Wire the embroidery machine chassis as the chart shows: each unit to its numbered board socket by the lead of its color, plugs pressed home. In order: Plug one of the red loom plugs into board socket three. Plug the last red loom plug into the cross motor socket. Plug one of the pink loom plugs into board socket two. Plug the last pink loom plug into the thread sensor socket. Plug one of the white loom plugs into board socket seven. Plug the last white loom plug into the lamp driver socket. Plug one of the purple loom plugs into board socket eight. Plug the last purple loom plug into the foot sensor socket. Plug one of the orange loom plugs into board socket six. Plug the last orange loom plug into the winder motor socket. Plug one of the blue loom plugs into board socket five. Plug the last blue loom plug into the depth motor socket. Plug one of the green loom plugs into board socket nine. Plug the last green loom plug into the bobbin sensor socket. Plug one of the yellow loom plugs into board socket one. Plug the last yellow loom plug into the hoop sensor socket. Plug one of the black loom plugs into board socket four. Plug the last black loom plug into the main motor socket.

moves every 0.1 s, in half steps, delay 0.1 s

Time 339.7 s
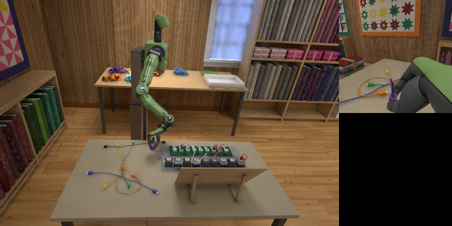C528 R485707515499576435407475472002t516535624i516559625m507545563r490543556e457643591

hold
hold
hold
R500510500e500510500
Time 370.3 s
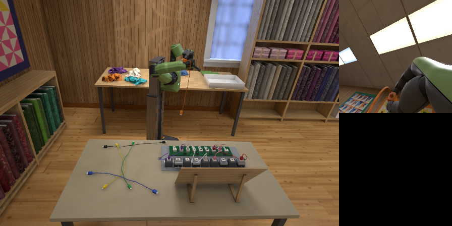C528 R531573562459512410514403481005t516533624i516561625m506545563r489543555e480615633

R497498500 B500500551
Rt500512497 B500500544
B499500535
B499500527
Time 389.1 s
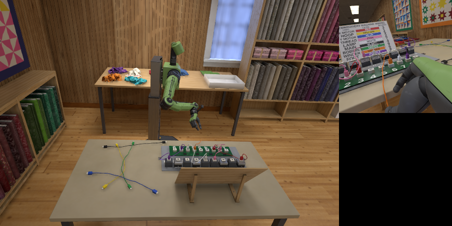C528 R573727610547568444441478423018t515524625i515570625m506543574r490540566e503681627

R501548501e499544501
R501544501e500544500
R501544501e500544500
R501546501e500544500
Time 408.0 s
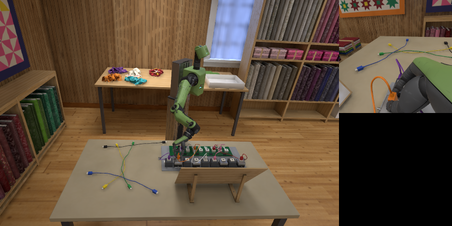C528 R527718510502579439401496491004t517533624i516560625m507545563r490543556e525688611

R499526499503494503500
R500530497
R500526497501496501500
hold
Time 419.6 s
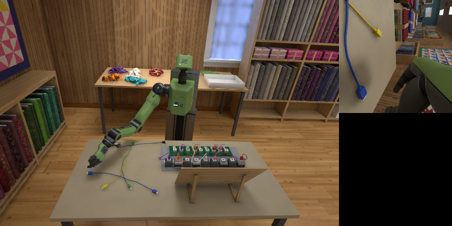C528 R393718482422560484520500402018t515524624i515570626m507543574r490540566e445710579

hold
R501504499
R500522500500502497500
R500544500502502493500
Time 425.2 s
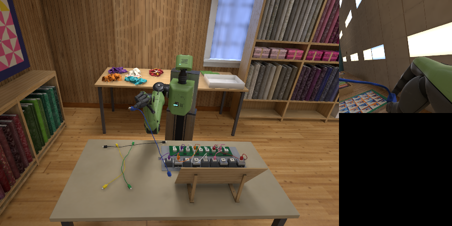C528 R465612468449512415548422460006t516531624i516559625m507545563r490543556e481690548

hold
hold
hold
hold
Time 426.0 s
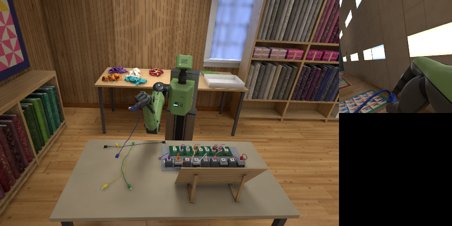C528 R465612468448512415548422460006t516531624i516559625m507545563r490543556e481690548

hold
R500500500
hold
hold
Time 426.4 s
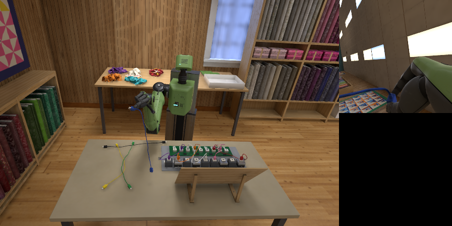C528 R465612469449512415548422460006t516531624i516559625m507545563r490543556e481690548

hold
hold
hold
hold
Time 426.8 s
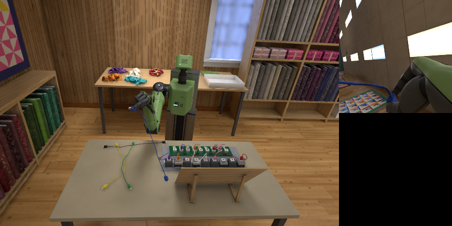C528 R465612469449512415548422460006t516531624i516559625m507545563r490543556e481690548

hold
hold
B496500498
B490500495
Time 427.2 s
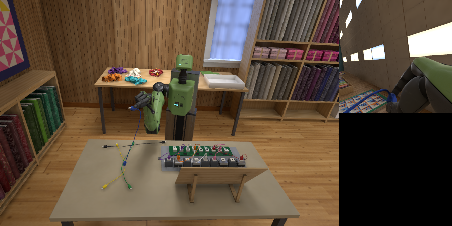C528 R465612469448512415548422460006t516531624i516559625m507545563r490543556e481690548

B482500492
B475500488
B467500485
B461501481
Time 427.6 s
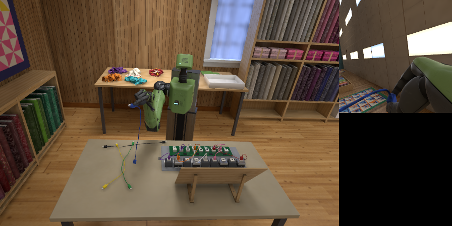C528 R462612479446512416547422459006t516531624i516559625m507545563r490543556e481690557

B455501478
R498498504 B450501477
B445501476
B439502474
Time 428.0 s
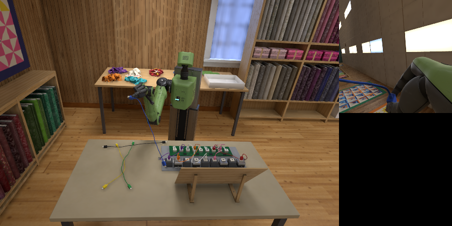C528 R457612504441512420544422456006t516531624i516559625m507545563r490543556e480690578

B436502472
B434502472
Rt501513496i502489496 B431502471
B429502470
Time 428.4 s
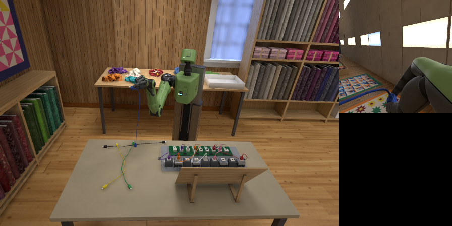C528 R452612538434512426540422452006t516531624i516559625m507545563r490543556e482690610

B429502469
B428502469
B430502470
B432502470
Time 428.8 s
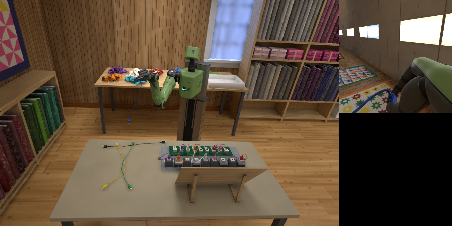C528 R452612577427512432535422449006t515531624i517559625m507545563r490543556e488690645

B435502471
B437502473
B441502475
B445502477
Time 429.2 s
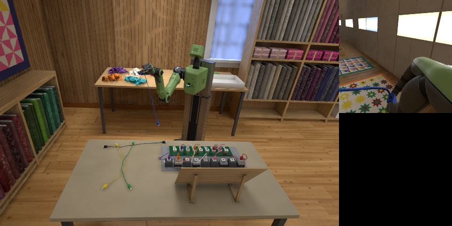C528 R454612612422512439531422446006t515531624i517559625m507545563r490543556e496690677

B450501479
B456501482
R500500497 B463501484
R499502496 B469501487
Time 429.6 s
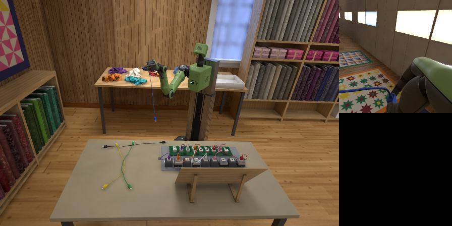C528 R458612638418512444527422444006t515531624i517559625m507545563r490543556e505690701

B477501491
B484501494
B491500497
B497500500
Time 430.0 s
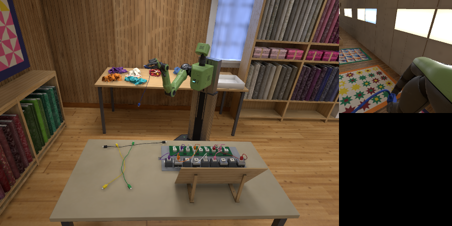C528 R460612649417512446526422443006t515531624i517559625m507545563r490543556e509690713

B500500504
B501500510
B500500517
B499500523
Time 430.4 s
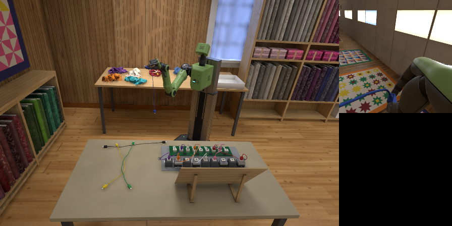C528 R462612646418512444527422444006t515531624i517559625m507545563r490543556e511690712

R501500499t503513496 B499500530
R501500499 B500500536
B500500541
R501500499 B499500546
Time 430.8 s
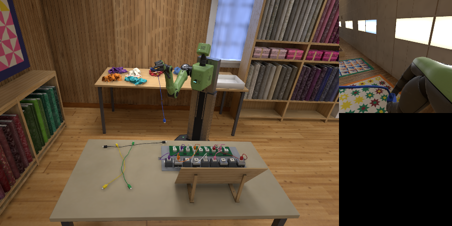C528 R475612634424512437532422447006t516531624i517559625m507545563r490543556e516690705

B499500552
R503498500 B499500558
B499500562
B498500565
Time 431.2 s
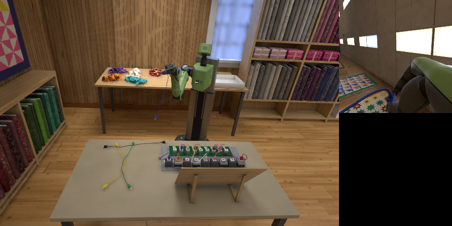C528 R499612616435512425541422453006t516531624i517559625m507545563r490543556e527690694

B498500569
R503498503 B498500573
B499500576
B499500578
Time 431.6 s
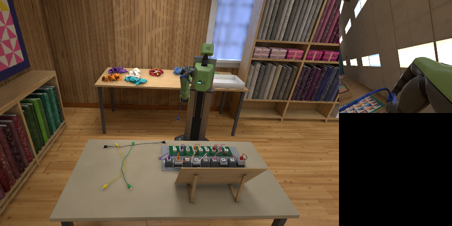C528 R534612601453512413550422462006t516531624i517559625m507545563r490543556e544690683

B498500581
B498500582
B498500584
R503500500 B498500585
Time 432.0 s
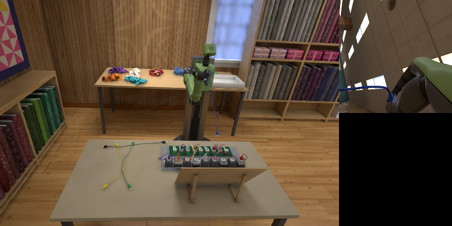C528 R582612591479512403558422478006t516531624i517559625m507545563r490543556e572690672

B498500586
B499500585
B499500585
B498500583
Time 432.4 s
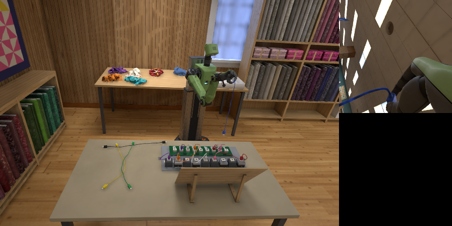C528 R623612594501512401562422492006t516531624i517559625m507545563r490543556e591690671

B498500582
B498500580
B498500577
B499500575
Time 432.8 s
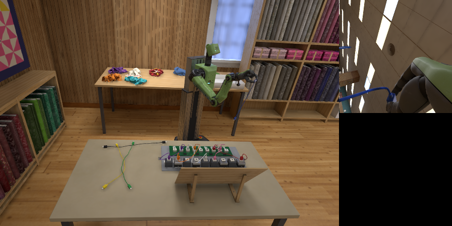C528 R664612607525512404562422507006t516531624i517559625m507545563r490543556e615690674

B499500571
R500500500 B499500567
B498500563
R499498501 B498500559
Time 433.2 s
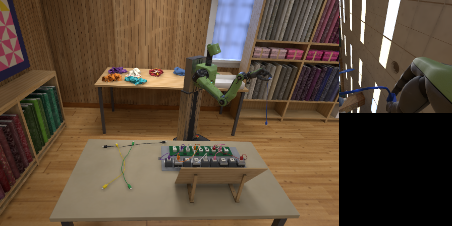C528 R697612626545512412559422520006t517531624i517559625m507545563r490543556e635690681

R499498501 B499500554
B499500548
B499500544
B499500538
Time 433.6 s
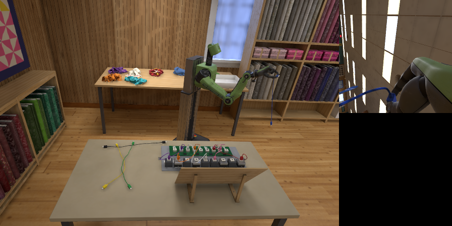C528 R718612645559512420555422529006t517531624i517559625m507545563r490543556e649690690

R499500501 B500501532
R499500499 B500501526
B499501520
B499501514
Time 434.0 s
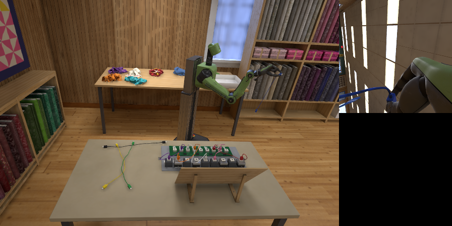C528 R729612657566512425553422534006t517531624i517559626m507545563r490543556e657690696

R496498501t500512496 B500501508
hold
hold
hold
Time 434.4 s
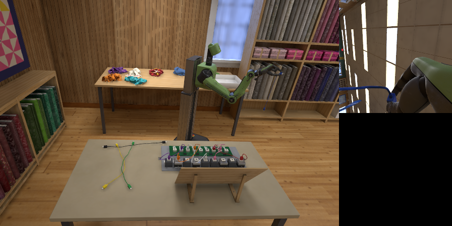C528 R731612660567512427552422535006t516531624i517559625m507545563r490543556e658690698

hold
hold
hold
B500500500
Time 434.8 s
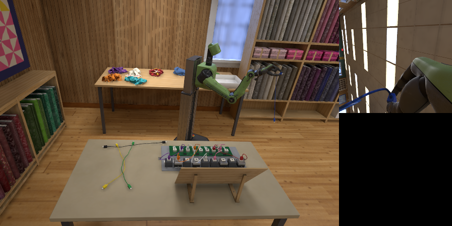C528 R730612660567512427552422535006t515531624i517559625m507545563r490543556e658690698

hold
hold
hold
hold
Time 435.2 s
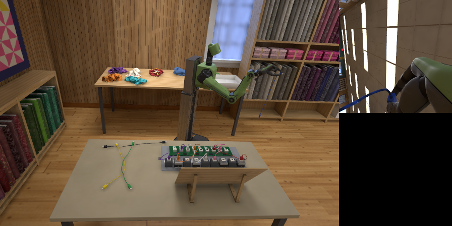C528 R730612660567512427552422535006t515531624i517559625m507545563r490543556e658690698

Rt503513497
hold
hold
hold
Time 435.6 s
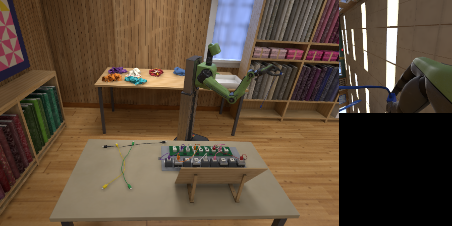C528 R731612660567512427552422535006t516531624i517559625m507545563r490543556e658690698

hold
R492526480513500502500
R481554460527500505500
R469576441537502507500
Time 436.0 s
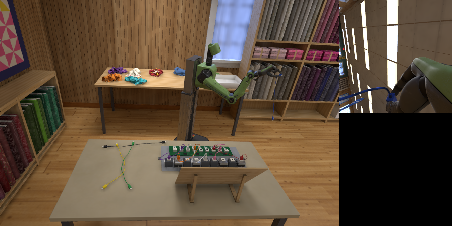C528 R729616657567517428553420530006t516531624i517559626m507545563r490543556e657691696

R458588432544506508500
R450594429549510506500
R441594432551514504500
R431592433552518503500
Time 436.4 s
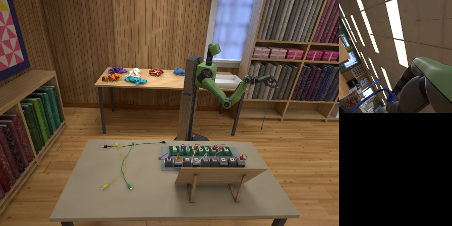C528 R718639641561547436558418495006t516531624i517559626m507545563r490543556e643701683

R426588435552522500500
R420584438552526497500
R414578441551530496500
R411572441550536494500
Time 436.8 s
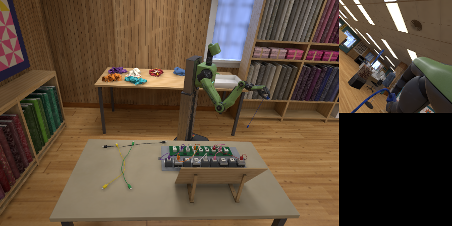C528 R703657630552567447553426459006t516531624i517559626m507545563r490543556e629705674

R410568439545540493500
R410560439540542493500
R409556438537546493500t501513496i501489497
R409552435534550493500
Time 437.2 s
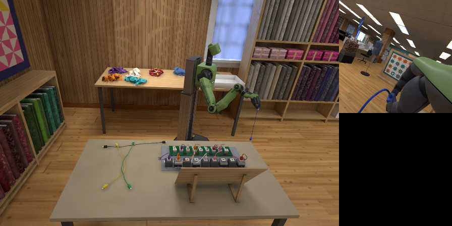C528 R683672617542580458531443424006t516531624i517559626m507545563r490543556e610705663

R406546432530552494500
R403540429524554494500
R400538426520556495500
R398532423519556496500t501512496i502487496
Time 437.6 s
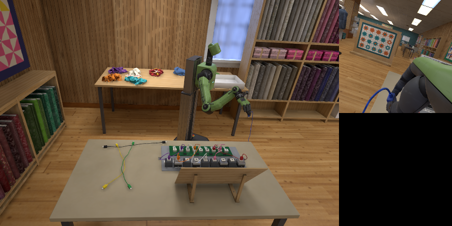C528 R662682602531587461494461408005t516532624i516560626m507545563r490543556e595700656

R396530422517556498500
R393528425513558499500
R389524429510556499500
R386520431507558496500
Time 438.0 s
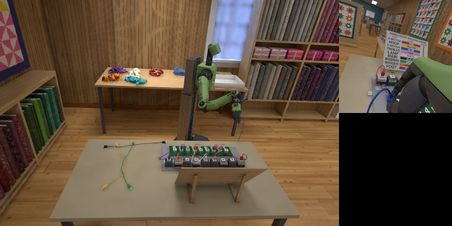C528 R639689585516591461454472416005t516532624i516560626m507545563r490543556e585693651

R383518434504558496500
R379516438500558494500
R379516444496558493500
R379516447490558490500
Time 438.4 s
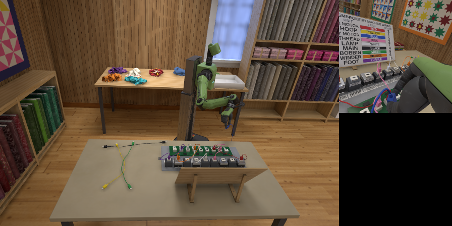C528 R614693571503591459422476443005t516532624i516560626m507545563r490543556e579686647

R381518447485556487500
R384524450479554487500
R387532453475550485500
R388542457472548485500
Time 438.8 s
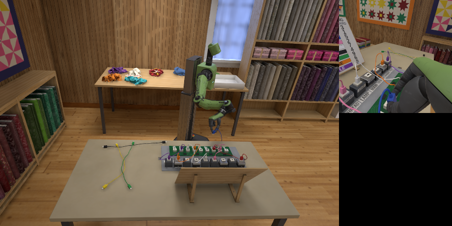C528 R588698559492586449403481482005t516532624i516560626m507545563r490543556e573680646

R398554467474540486500
R433566484482524492500
R469570496490510498500
R493548501
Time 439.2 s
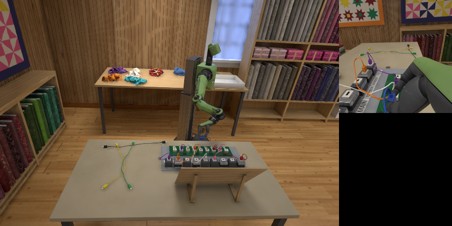C528 R569710553485578439401488510005t516532624i516560626m507545563r490543556e571680646

R501518501
Rt500511497i502485495
R501500501500500500500
hold
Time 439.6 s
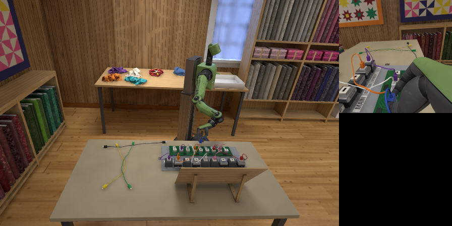C528 R568714553485577438401489510005t515532624i516560626m507545563r490543556e571682647

hold
hold
hold
hold
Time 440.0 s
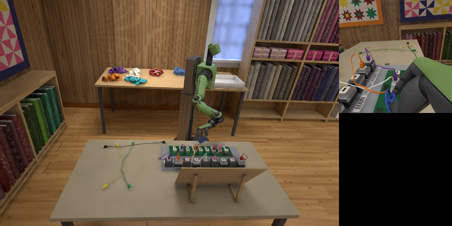C528 R568714553485577438401489510006t514531624i516559626m507545563r490543556e571682647

hold
hold
hold
hold
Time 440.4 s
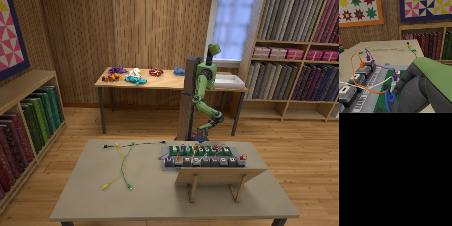C528 R568714553485577438401489510006t514531624i516559626m507545563r490543556e571682647

hold
hold
hold
hold
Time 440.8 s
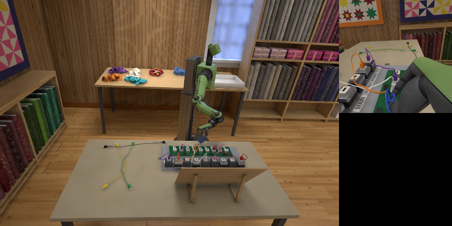C528 R568714553485577438401489510006t514531624i516559626m507545563r490543556e571682647

hold
hold
R511516512493498504500
R518532519489494505500
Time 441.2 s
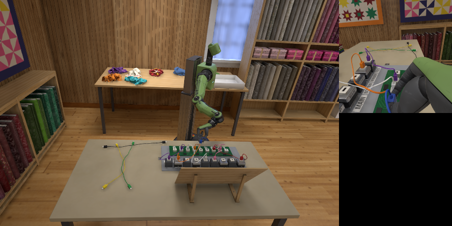C528 R569714553485577438401488510006t514531624i516559626m507545563r490543556e571682647

R513542505492492500500
R502536482496492493500
R495522472499492490500
R495506472499494493500
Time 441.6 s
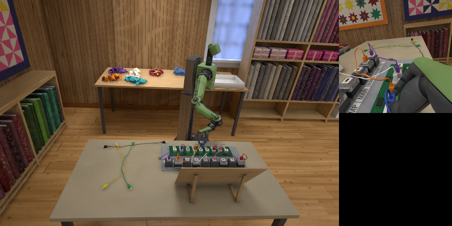C528 R571722552489573433401490505006t514531624i516559626m507545563r490543556e569686650

R496498484
R499498496
R500498500500500500500
hold
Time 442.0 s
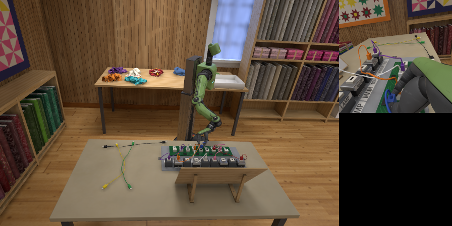C528 R570722549493573432400493503006t514531624i516559626m507545563r490543556e570686649

hold
hold
R497504500503502497500t502515496i502484494
R496510498504504496500t502517495i503481493
R497512500
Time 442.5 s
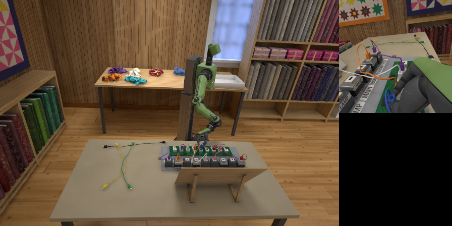C528 R570723549493574433400494504006t514531624i516559626m507545563r490543556e571686649

R499510501501500499500
R503506503t502518495i503481493
R505506506
R505506506
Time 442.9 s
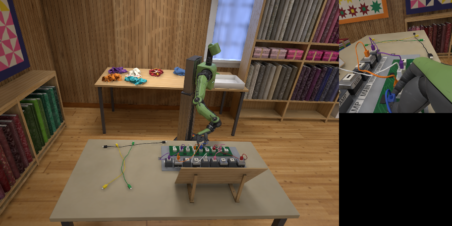C528 R570724549493575434400495504005t515532624i516559626m507545563r490543556e572686649

R508506506500500500500
R508506506
R505506506
R501506504501500501500
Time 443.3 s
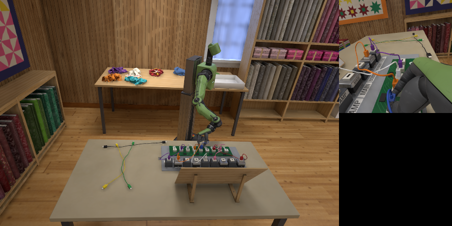C528 R571724550493575434400494505005t515532625i516559626m507545563r490543556e572687649

R499504501t502518494i503480492
R497504497
R496506496
R499506496501498499500
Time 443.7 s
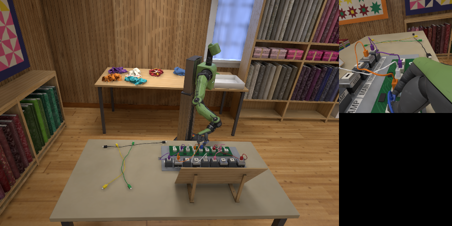C528 R570725550493575434400494504003t514533624i516556625m507545563r490543556e572687649

R499508496500496500500
R499510496501496501500
R499512499
hold
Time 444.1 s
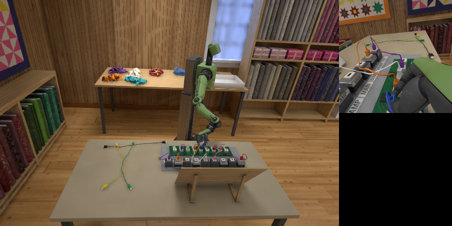C528 R570725549494575434400494502003t514533624i516556625m507545563r490543556e572687649

hold
hold
hold
hold
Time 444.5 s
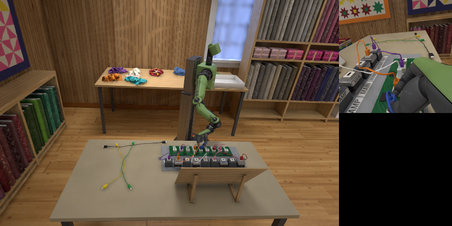C528 R570726549494575434400494502003t514532624i516556625m507545563r490543556e572687649

hold
hold
hold
hold
